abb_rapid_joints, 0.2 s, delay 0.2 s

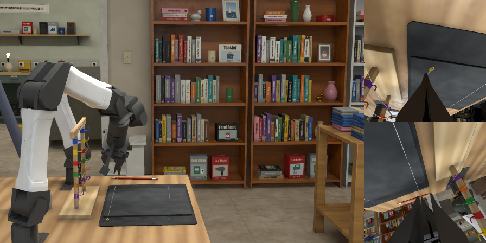R joints 55 9 105 37 58 -28, 223 59 926, -19 65 -74, -98 -9 18, 18. L joints 20 -23 136 58 67 -68, 229 209 882, 1 -42 -91, 100 2 0, 0. Camera 431 -1500 1303, 1 99 -14, 100 -1 0
T_ROB_R: MoveAbsJ [55.0,8.5,104.8,37.1,58.2,-27.5], vmax, fine, tool0;
T_ROB_R: g_MoveTo 18.0;
T_ROB_L: MoveAbsJ [19.5,-22.9,135.8,57.8,67.0,-67.6], vmax, fine, tool0;
T_ROB_L: g_MoveTo 0.0;

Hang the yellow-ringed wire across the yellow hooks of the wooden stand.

T_ROB_R: MoveAbsJ [57.8,5.1,116.2,23.1,67.9,-26.0], vmax, fine, tool0;
